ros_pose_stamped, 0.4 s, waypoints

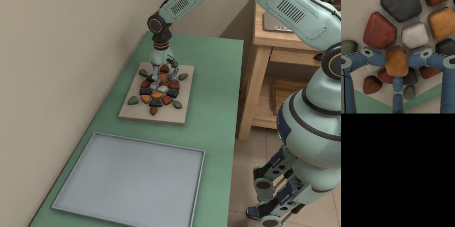R 565 -194 44, 1 1 -100, 98 19 1, 37, tips 0 -29 133, 22 12 132, -23 13 132. Base. Camera 418 768 765, 9 -72 -69, -99 -10 -1
pose: {position: {x: 0.5650, y: -0.1943, z: 0.0437}, orientation: {x: 0.635, y: 0.772, z: 0.007, w: 0.000}}
gripper: {position: 0.0374}
thumb: {thumb_x: 0.0000, thumb_y: -0.0292, thumb_z: 0.1326}
index: {index_x: 0.0220, index_y: 0.0122, index_z: 0.1321}
middle: {middle_x: -0.0226, middle_y: 0.0125, middle_z: 0.1322}
base: {forward: 0.0000, left: 0.0000, turn_left: 0.000}

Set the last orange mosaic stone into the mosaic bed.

pose: {position: {x: 0.5652, y: -0.1945, z: 0.0274}, orientation: {x: 0.635, y: 0.773, z: 0.007, w: 0.001}}
gripper: {position: 0.0229}
thumb: {thumb_x: 0.0000, thumb_y: -0.0241, thumb_z: 0.1295}
index: {index_x: 0.0092, index_y: 0.0088, index_z: 0.1251}
middle: {middle_x: -0.0114, middle_y: 0.0073, middle_z: 0.1252}
